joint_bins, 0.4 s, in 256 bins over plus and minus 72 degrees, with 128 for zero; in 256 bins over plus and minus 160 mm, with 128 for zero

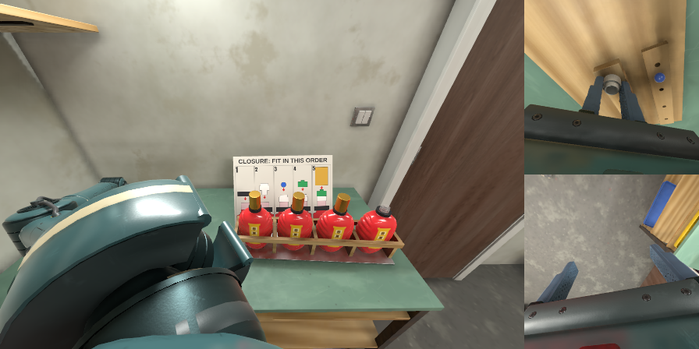R joints -23 124 34 115 -59 82 -140, 377 -299 343, 0 0 -100, 0 100 0, 110. L joints 112 131 -120 50 -102 60 -141, -90 802 38, -9 22 -97, -93 -36 0, 26. Torso joints 444. Base. Head 56 32. Camera 79 74 593, 47 70 -54, 83 -56 0

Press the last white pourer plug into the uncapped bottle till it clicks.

128 128 128 128 128 128 128 255 119 129 135 136 130 132 132 49 128 128 128 128 128 128
